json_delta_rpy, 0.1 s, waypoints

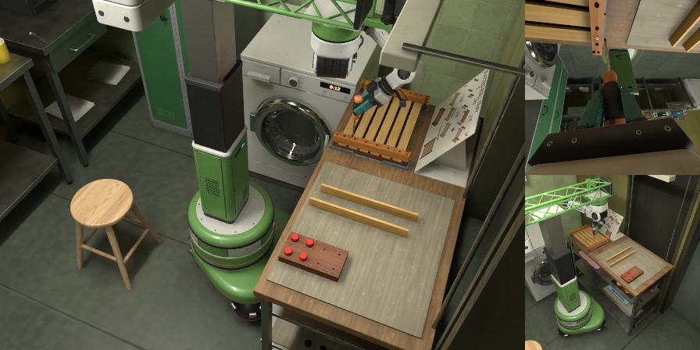R 397 179 1101, -62 -16 -77, 29 -96 -3, 33. Base. Camera 673 -1287 2311, -28 62 -73, 91 40 -1

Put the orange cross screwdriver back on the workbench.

{"arm": {"position": {"x": 19.8, "y": -31.5, "z": 2.3}, "rotation": {"roll": -1.5, "pitch": -0.4, "yaw": 0.7}, "grip": 0.00}, "base": {"forward": 0.0, "left": 0.2, "turn_left": 0.0}}
